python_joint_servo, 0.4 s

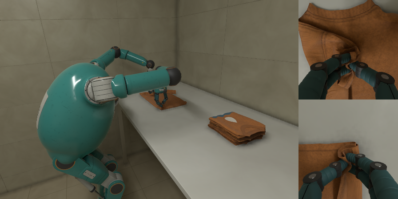R joints 117 35 -81 90 94 -84 -100, 492 28 31, 0 0 -100, -100 1 0, 0, tips 0 -9 145, 12 3 147, -12 3 147. L joints 130 77 -116 93 -71 68 23, 548 320 34, -1 1 -100, 98 -21 -1, 0, tips 0 10 145, 12 -2 147, -12 -2 146. Torso joints 375. Base. Camera -21 -993 490, 36 87 -34, 91 -40 -5
right.servo_j([2.050, 0.613, -1.422, 1.569, 1.640, -1.465, -1.738])
right.gripper.move(0.000)
right.move_thumb(0.000, -0.009, 0.145)
right.move_index(0.012, 0.003, 0.147)
right.move_middle(-0.012, 0.003, 0.147)
left.servo_j([2.274, 1.343, -2.020, 1.628, -1.236, 1.178, 0.400])
left.gripper.move(0.000)
left.move_thumb(0.000, 0.010, 0.145)
left.move_index(0.012, -0.002, 0.147)
left.move_middle(-0.012, -0.002, 0.146)
torso.move(0.375)
base.move(0.000, 0.000, 0.000)

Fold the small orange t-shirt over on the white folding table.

right.servo_j([2.064, 0.623, -1.420, 1.601, 1.651, -1.469, -1.714])
right.move_thumb(0.000, 0.017, 0.131)
right.move_index(0.012, -0.018, 0.135)
right.move_middle(-0.012, -0.018, 0.135)
left.servo_j([2.291, 1.366, -2.017, 1.661, -1.239, 1.192, 0.410])
left.move_thumb(0.000, -0.014, 0.132)
left.move_index(0.012, 0.018, 0.135)
left.move_middle(-0.012, 0.015, 0.136)
